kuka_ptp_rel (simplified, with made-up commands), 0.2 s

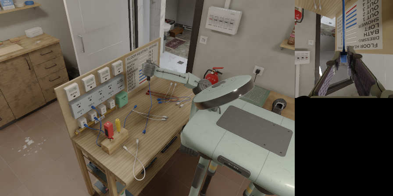R joints 74 116 -59 106 55 -104 76, 736 -255 1221, 56 -73 -39, 79 61 0, 15. Torso joints 589. Base. Camera -45 738 1919, 49 -62 -62, -78 -63 1

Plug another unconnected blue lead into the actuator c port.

PTP_REL {A1 -1.14, A2 0.35, A3 3.46, A4 -1.25, A5 -7.24, A6 0.40, A7 -4.63}
GRIP(0.2)
SET_torso({t1 0.8})
